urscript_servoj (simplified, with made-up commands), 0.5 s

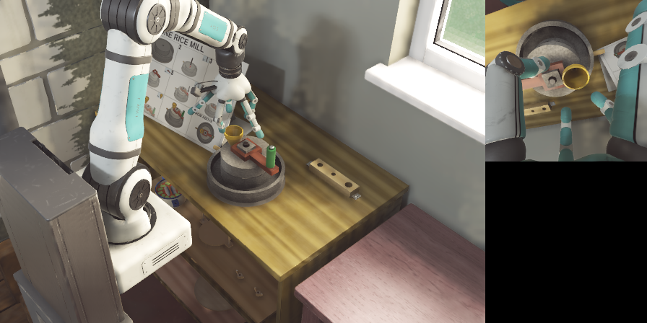R joints -16 15 113 0 52 -1, 513 137 210, 0 1 -100, 96 29 0, 79, tips 0 -48 147, 108 -35 134, 28 39 147, -28 38 147, -108 -35 134. Torso joints 682. Base. Camera -381 -832 1199, 53 54 -66, 72 -70 0
servoj([-0.2878, 0.2565, 1.9769, 0.0070, 0.9025, -0.0132])
rq_move(127)
set_thumb([0.000, -0.048, 0.147])
set_index([0.108, -0.035, 0.134])
set_middle([0.028, 0.039, 0.147])
set_ring([-0.028, 0.038, 0.147])
set_little([-0.108, -0.035, 0.134])
set_torso([0.682])
set_base([0.000, 0.000, 0.0000])

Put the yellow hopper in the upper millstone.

servoj([-0.2550, 0.0926, 2.0828, 0.0058, 0.9660, -0.0440])
rq_move(126)
set_index([0.113, -0.037, 0.128])
set_middle([0.028, 0.038, 0.147])
set_little([-0.112, -0.036, 0.130])
